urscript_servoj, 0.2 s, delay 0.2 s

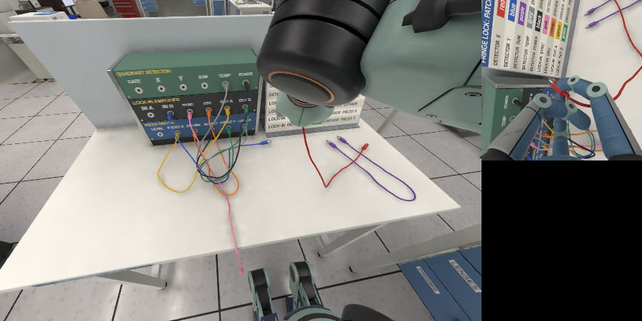R joints -41 -30 113 -59 74 -102, 384 21 1091, 65 -40 -64, -58 28 -77, 18, tips 0 28 100, 9 -4 142, -12 3 145. Torso joints 36. Base. Head -9 49. Camera 96 198 1276, 65 -10 -75, -15 -99 0
servoj([-0.7203, -0.5198, 1.9727, -1.0249, 1.2997, -1.7783])
rq_move(224)
set_thumb([0.000, 0.028, 0.100])
set_index([0.009, -0.004, 0.142])
set_middle([-0.012, 0.003, 0.145])
set_torso([0.036])
set_base([0.000, 0.000, 0.0000])
set_head([-0.1502, 0.8514])

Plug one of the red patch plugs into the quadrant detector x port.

servoj([-0.9840, -0.3523, 1.8359, -1.0693, 1.3753, -1.7198])
rq_move(250)
set_index([-0.009, -0.003, 0.133])
set_middle([0.006, -0.002, 0.134])
set_head([-0.1529, 0.8509])
